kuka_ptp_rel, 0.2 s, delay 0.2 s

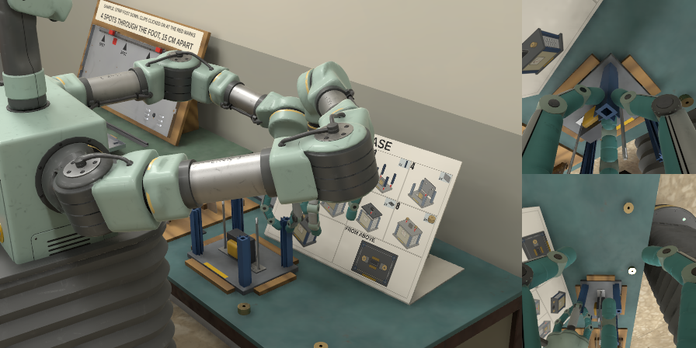R joints 106 47 -97 111 -114 110 52, 457 -228 246, 1 1 -100, -91 41 0, 78, tips 0 -47 147, 41 23 147, -40 23 147. L joints 91 7 -101 79 -117 99 -57, 523 -7 114, -2 5 -100, -14 -99 -5, 12, tips 0 11 144, 12 -7 145, -14 -8 145. Torso joints 378. Base. Camera -308 -1259 909, 48 78 -41, 84 -53 -3

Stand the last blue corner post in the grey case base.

R: PTP_REL {A1 -0.01, A2 -0.03, A3 -0.01, A4 -0.05, A5 0.00, A6 0.00, A7 -0.02}
R: GRIP(78.2)
L: PTP_REL {A1 0.01, A2 -0.03, A3 -0.01, A4 -0.14, A5 0.04, A6 0.00, A7 -0.11}
L: GRIP(4.5)
L: SET_thumb({thumb_x 0.5, thumb_y 10.6, thumb_z 7.5})
L: SET_index({index_x 15.3, index_y -5.9, index_z 16.0})
L: SET_middle({middle_x -15.4, middle_y -7.6, middle_z 16.5})
